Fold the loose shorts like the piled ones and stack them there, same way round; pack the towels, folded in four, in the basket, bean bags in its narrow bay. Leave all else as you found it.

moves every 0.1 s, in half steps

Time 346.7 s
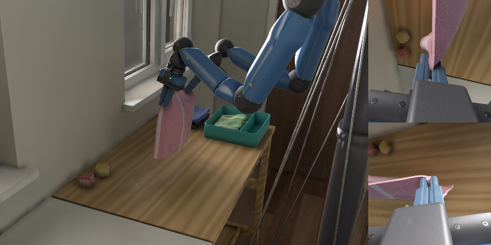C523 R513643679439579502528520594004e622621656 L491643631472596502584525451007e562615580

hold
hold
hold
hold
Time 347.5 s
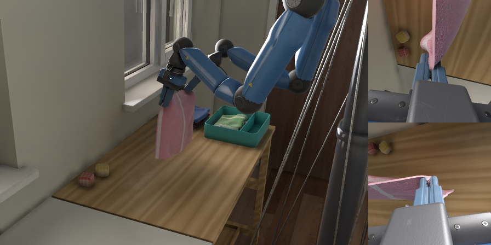C523 R513643679439579502528520594004e622621656 L491643631472596502584525451007e562615580

hold
hold
hold
hold
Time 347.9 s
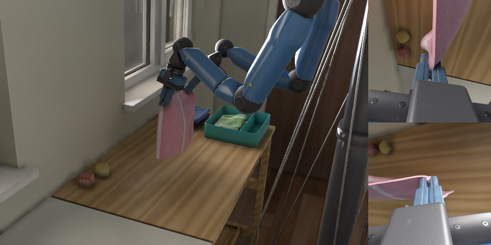C523 R513643679439579502528520594004e622621656 L491643631472596502584525451007e562615580

hold
hold
hold
hold
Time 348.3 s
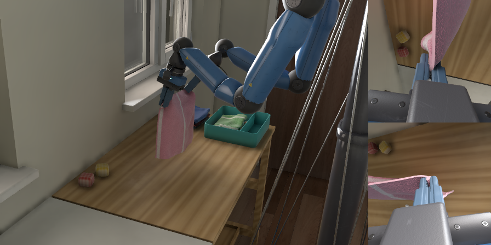C523 R513643679439579502528520594004e622621656 L491643631472596502584525451007e562615580

hold
hold
hold
hold
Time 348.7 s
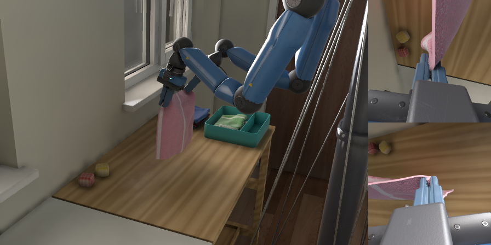C523 R513643679439579502528520594004e622621656 L491643631472596502584525451007e562615580

hold
hold
hold
hold
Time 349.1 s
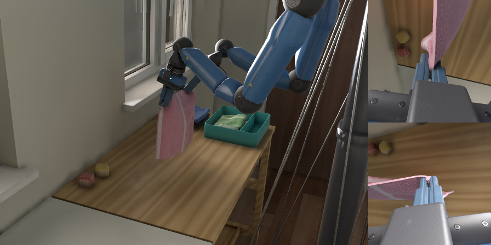C523 R513643679439579502528520594004e622621656 L491643631472596502584525451007e562615580

hold
hold
hold
hold
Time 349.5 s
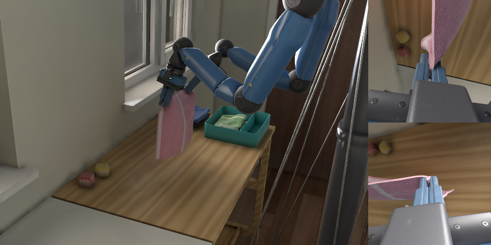C523 R513643679439579502528520594004e622621656 L491643631472596502584525451007e562615580

hold
hold
hold
hold
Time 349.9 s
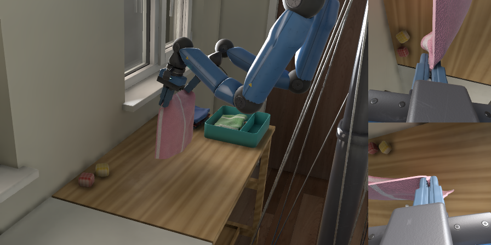C523 R513643679439579502528520594004e622621656 L491643631472596502584525451007e562615580

hold
hold
hold
hold
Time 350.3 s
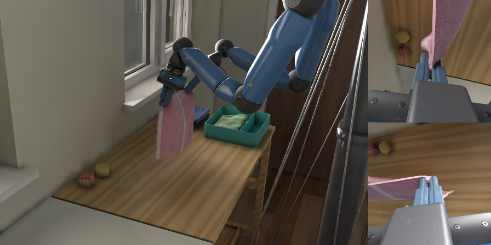C523 R513643679439579502528520594004e622621656 L491643631472596502584525451007e562615580

hold
hold
hold
hold
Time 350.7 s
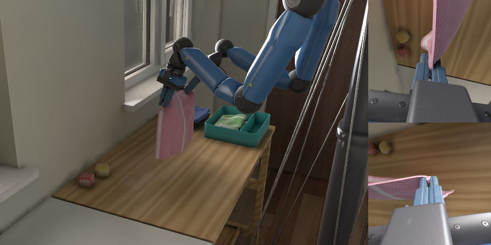C523 R513643679439579502528520594004e622621656 L491643631472596502584525451007e562615580

hold
hold
hold
hold
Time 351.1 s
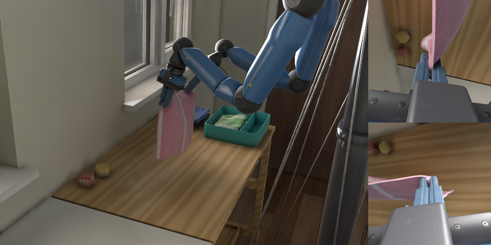C523 R513643679439579502528520594004e622621656 L491643631472596502584525451007e562615580

hold
hold
hold
hold
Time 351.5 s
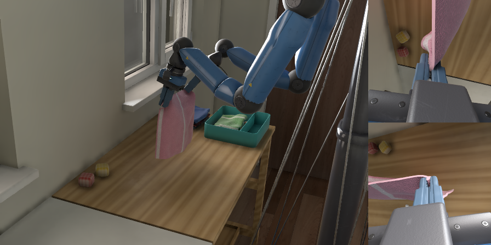C523 R513643679439579502528520594004e622621656 L491643631472596502584525451007e562615580

hold
hold
hold
hold
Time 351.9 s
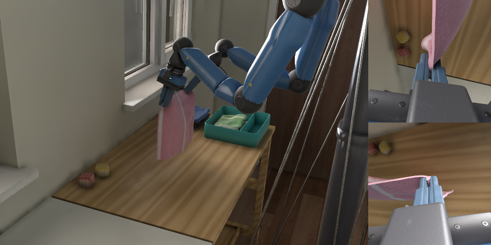C523 R513643679439579502528520594004e622621656 L491643631472596502584525451007e562615580

hold
hold
hold
hold
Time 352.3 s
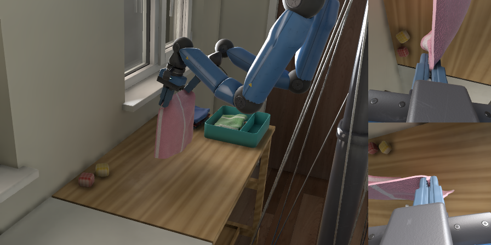C523 R513643679439579502528520594004e622621656 L491643631472596502584525451007e562615580

hold
hold
hold
hold
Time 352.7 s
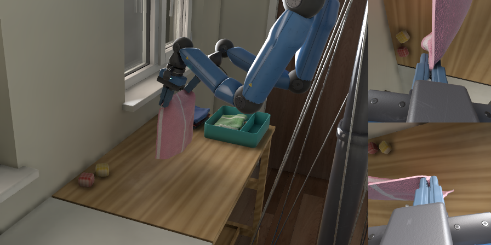C523 R513643679439579502528520594004e622621656 L491643631472596502584525451007e562615580

hold
hold
hold
hold
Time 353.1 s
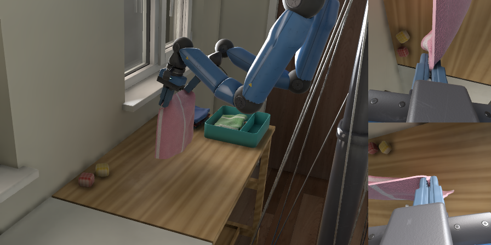C523 R513643679439579502528520594004e622621656 L491643631472596502584525451007e562615580

R500508500e500508500 L500508500e500508500
R500524500e500524500 L500524500e500524500
R500538500e500538500 L502540500e502538500
R500546500e502542500 L500548500e502544498
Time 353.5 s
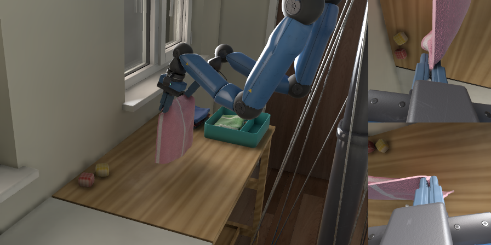C523 R513649679439579502528520594004e622626656 L491650631472596501584525451007e562619579

R500548500e502542500 L500548500e502542498
R500544500e502540500 L500542500e500540500
R502532500e498540500 L502530500e498538502
R502514500e496528501 L502514500e496526502
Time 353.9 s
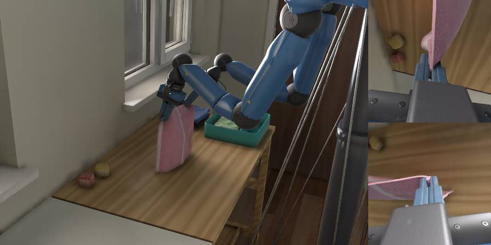C523 R513658679439580502528520594004e622635656 L491658631472596501584525451007e562629579

L500502500
hold
hold
hold
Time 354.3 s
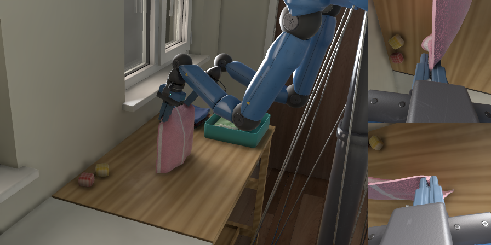C523 R513658679439579502528520594004e622636656 L491658631472596502584525451007e562630580

hold
hold
hold
hold
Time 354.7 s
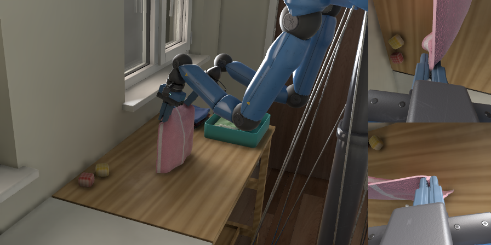C523 R513658679439579502528520594004e622636656 L491658631472596502584525451007e562630580

R506502497 L506502497
R509506495 L511504493
R517510494498502500500 L517508490498498500500
R523512491 L521512487
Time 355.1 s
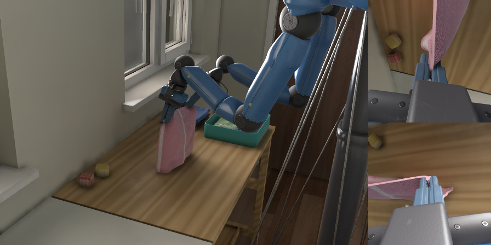C523 R516660678439580501529520594004e624636656 L493660630472596501584525452007e563631578

R525514491 L525514487498498498500
R525516491 L525516487
R525518489 L525518487498498498500
R527518487 L525518487
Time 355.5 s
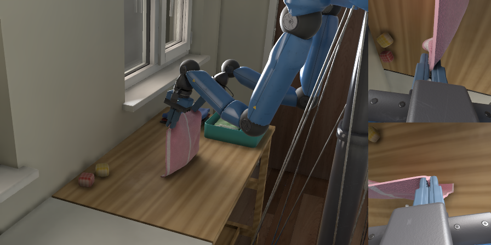C523 R521663676439579501529520594004e630637654 L499663627473596499585523453007e568632575

R529518486 L529518486498498500500
R530520486500502498500 L530520486
R530522486 L530522486500498500500
R530522486 L530522484500498498500
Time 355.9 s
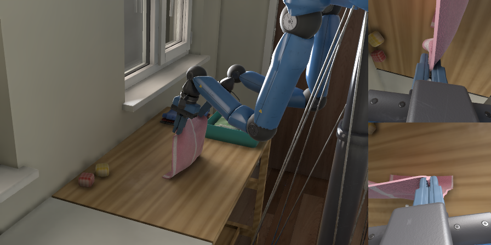C523 R528668673440580502529520593004e638637651 L505668624473596498586523454007e573635571

R532524486498500498500 L532522484500498498500
R532524484 L532524486
R532524484 L532526486498498500500
R532524486 L532524484498496498500
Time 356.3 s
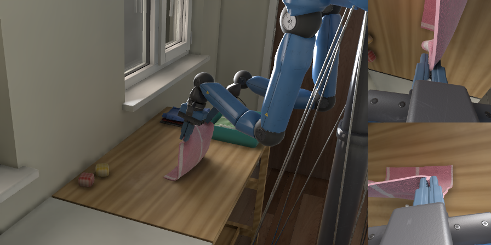C523 R534673670441580501529520593004e646636649 L511673621474596497586522455007e579636565

R532526486500500498500 L532526484
R532526484498500496500 L532528484500498498500
R532528484 L534528484498498498500
R534528484 L534528484498498498500
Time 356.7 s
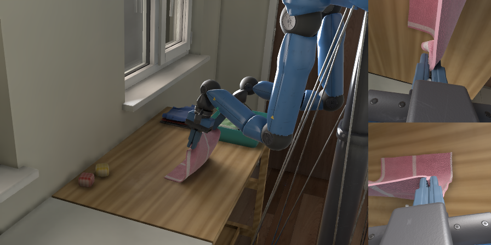C523 R541679666442581500529521593004e653635648 L519679618475597495588520457007e584637560

R534528484500500498500 L534530484
R534526484 L534528486500498498500
R534524486498502496500 L532526484498496498500
R534524486 L532524484498498498500
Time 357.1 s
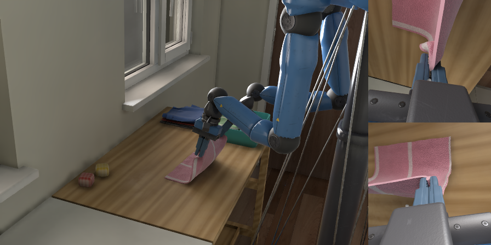C523 R550685663444583500530521593004e661633647 L527686614476597493589519458007e588637555

R532522484498500496500 L532524484498500498500
R532520484498500496500 L534522484498500496500
R532518484498500496500 L534520486498500496500
R534520484498500496500 L532520484498500496500
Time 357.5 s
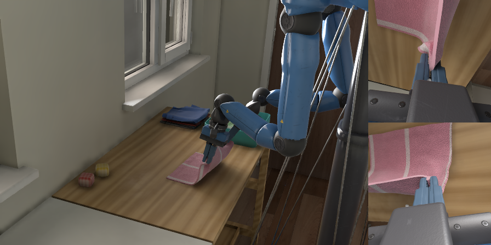C523 R557690659446584499530521593004e667631647 L534691610478597492589516458007e592637550

R534518484498502496500 L532520484
R532516486497502494500 L532520486498500496500
R527512489 L527514489
R519510492498500498500 L519510490
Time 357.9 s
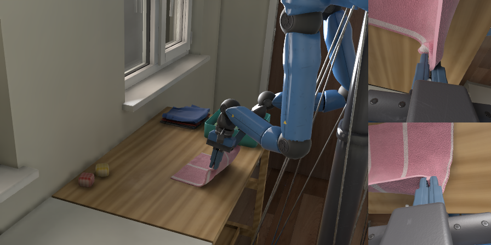C523 R564693656448585498531521593004e672629648 L541694607480597490590514458007e594636545

L509504495
hold
R500500500
hold
L500500500
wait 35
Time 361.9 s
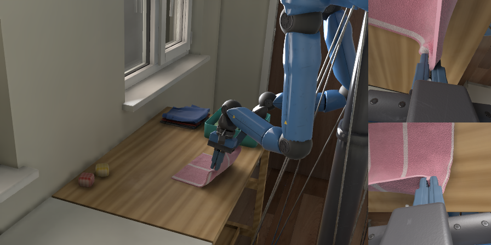C523 R564693656448586497531522592004e673629648 L541695607480598490590514458007e594636544

R494500503500500498500 L494500503498502498500
R489500507498502496500 L487500508495508495500
R481500512497502494500 L477500513493512491500
R474500515497502492500 L472500516493514489500
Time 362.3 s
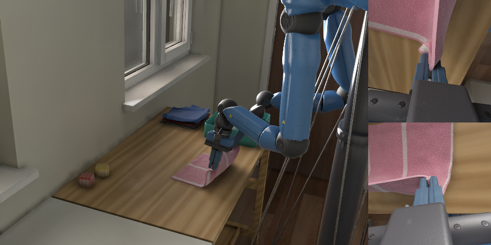C523 R563694657450587497532522592004e669630647 L540695608482598489588510454007e592637548

R472500518495502491500 L470500518491516489500
R474500517495502491500 L470500518491516491500
R476502517495502491500 L472500518491516491500
R474502517497502492500 L472500518493518489500
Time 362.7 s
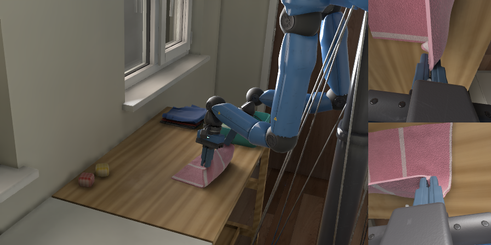C523 R557694661456589494534523591004e659633647 L533695612489598484583500444007e586637558

R474502519497502492500 L472500518493518489500
R474504519495502491500 L470502518493516489500
R474508519495502491500 L470506518495518491500
R472510518495502491500 L468510520497518490500
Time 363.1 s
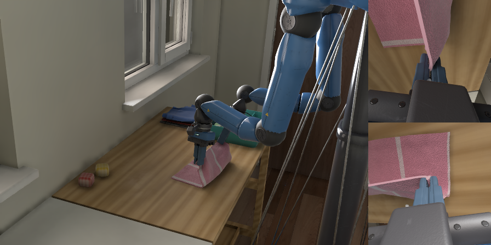C523 R550695665462592491537523590004e649636648 L526696616495598479572489432007e579636566

R472514520495504491500 L468514520497518490500
R474516519495504491500 L470516518497518490500
R476518519497504490500 L472516518497518490500
R476518517497504490500 L474516517497518490500
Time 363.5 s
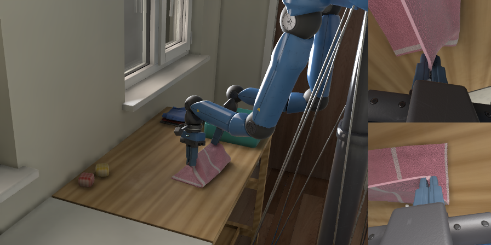C523 R544699669469594489540524588004e638637651 L519699620500597477561482423007e571634574

R478516517495502491500 L476516517499516490500
R482516514495502493500 L478516515499516490500
R483516512495502493500 L477516513499516492500
R483516512495502493500 L479516513499514492500
